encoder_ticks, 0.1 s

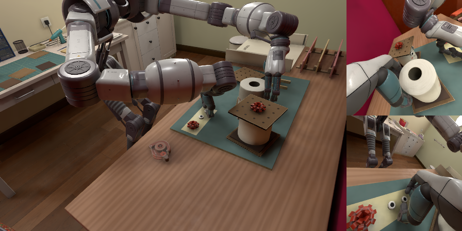R joints 109 51 -86 92 119 -81 -90, 676 -221 811, 0 0 -100, -58 82 0, 19, tips 24 31 133, 25 87 137, 9 54 93. L joints 110 12 -71 61 91 -67 -34, 893 -124 900, 0 0 -100, -24 97 0, 66, tips 21 -15 153, 29 -101 155, 6 -101 155. Torso joints 358. Base. Camera 951 -938 1396, -42 67 -61, 88 47 -9
3290,2632,1065,3093,3399,1122,1028,19,24,31,133,25,87,137,9,54,93,3298,2188,1245,2740,3082,1291,1662,66,21,-15,153,29,-101,155,6,-101,155,358,0,0,2048

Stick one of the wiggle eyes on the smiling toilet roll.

3289,2632,1064,3095,3396,1124,1028,15,24,35,133,26,82,136,9,54,93,3298,2187,1245,2739,3082,1291,1662,65,21,-15,153,29,-101,155,6,-101,154,358,0,0,2048
